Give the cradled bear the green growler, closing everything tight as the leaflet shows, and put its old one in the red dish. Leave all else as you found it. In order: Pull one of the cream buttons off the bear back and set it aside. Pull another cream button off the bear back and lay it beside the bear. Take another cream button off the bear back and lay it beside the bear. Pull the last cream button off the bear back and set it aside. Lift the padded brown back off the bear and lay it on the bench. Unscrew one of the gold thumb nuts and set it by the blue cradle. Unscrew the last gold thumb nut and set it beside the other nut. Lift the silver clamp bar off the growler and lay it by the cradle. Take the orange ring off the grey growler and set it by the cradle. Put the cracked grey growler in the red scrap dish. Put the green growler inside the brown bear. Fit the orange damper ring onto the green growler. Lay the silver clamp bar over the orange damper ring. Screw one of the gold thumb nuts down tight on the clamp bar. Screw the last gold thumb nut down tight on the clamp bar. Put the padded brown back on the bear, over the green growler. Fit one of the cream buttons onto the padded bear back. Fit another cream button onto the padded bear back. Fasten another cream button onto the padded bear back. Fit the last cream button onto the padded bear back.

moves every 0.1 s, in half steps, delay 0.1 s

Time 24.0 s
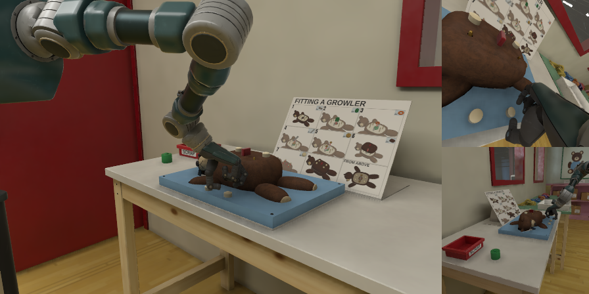C512 R502572465505600494599496516019t516523606i517571608m506544566r490540558l478542553e497481397

R504408520502500502500m500500506r500500503
R506414535502500502500r500500502l500500502
R509434551502500502500r500500502l500500502
R511454563502500502500r500500502
R517474582502500502500m500500501r500500502l501499502
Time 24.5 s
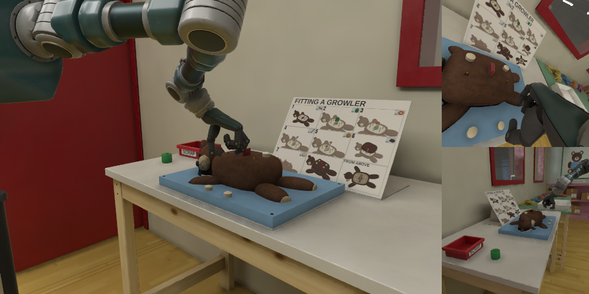C512 R504551473503600496599497515020t516523607i517571608m506543573r490540564l478540558e496476393

R520486598502500502500r500500502
R522494610502500502500
R523498616502500502500e524526601
R522500614504500501500e518520598
R520502602e510520588
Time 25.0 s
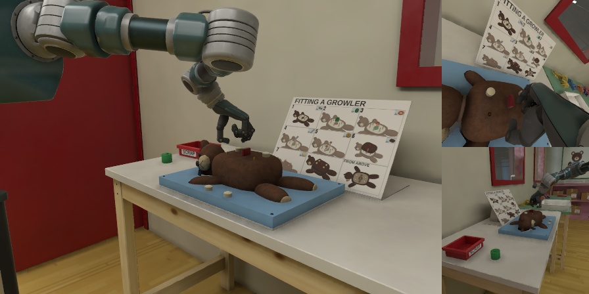C512 R510548501501600498599500515020t516523607i517571608m506543574r490540566l479539560e503483414

R513508573504500499500e503518562
R506510546e501510538
R502508520
hold
hold
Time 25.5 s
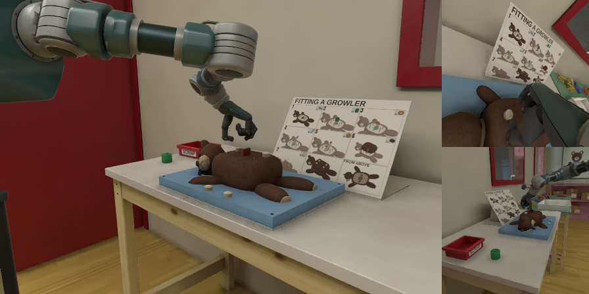C512 R513550515500600500599500515020t516523607i517571608m506543574r490540566l479539560e504487430

R498498498500500500500
hold
R498502498
R496518499
R493534497
R494536499
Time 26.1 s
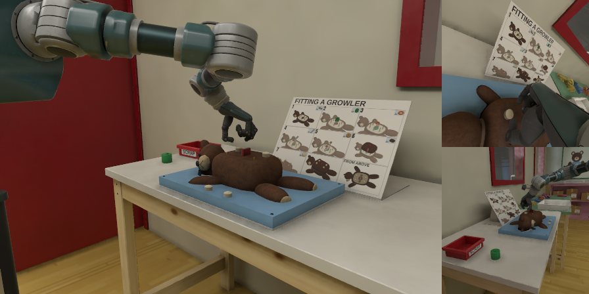C512 R513551515500600500599500515020t516523607i517571608m506543574r490540566l479539560e504487430

R496528499
R498514498
R498504498
hold
hold
Rt501505500i501495500
